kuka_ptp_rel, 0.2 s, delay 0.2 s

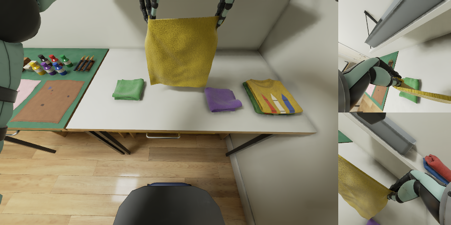R joints 108 60 -52 85 110 -103 85, 641 -150 1087, 0 19 -98, 100 1 0, 0, tips 11 30 105, 18 39 105, 3 39 106. L joints 132 29 -83 56 128 -138 144, 641 55 1086, 0 5 -100, -70 -72 -4, 0, tips 9 -33 106, 18 -43 106, 8 -45 107. Torso joints 134. Base. Head 0 41. Camera 219 -1 1225, 54 0 -84, 0 -100 0

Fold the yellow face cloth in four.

R: GRIP(0.2)
